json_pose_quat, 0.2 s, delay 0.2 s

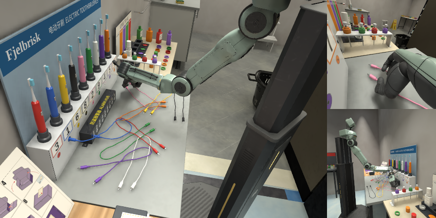R 730 64 36, 45 1 -89, 2 -100 0, 11, tips 22 35 129, 23 79 130, 8 52 90, -13 49 79. Base. Camera -314 815 844, 55 -58 -60, -66 -75 11
{"arm": {"position": [0.730, 0.064, 0.036], "rotation": [0.004, -0.973, -0.010, -0.230], "gripper": 0.011, "thumb": [0.022, 0.035, 0.129], "index": [0.023, 0.079, 0.130], "middle": [0.008, 0.052, 0.090], "ring": [-0.013, 0.049, 0.079]}, "base": [0.000, 0.000, 0.000]}

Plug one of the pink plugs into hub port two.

{"arm": {"position": [0.745, 0.066, 0.017], "rotation": [0.010, -0.973, -0.046, -0.225], "middle": [0.008, 0.052, 0.089]}}
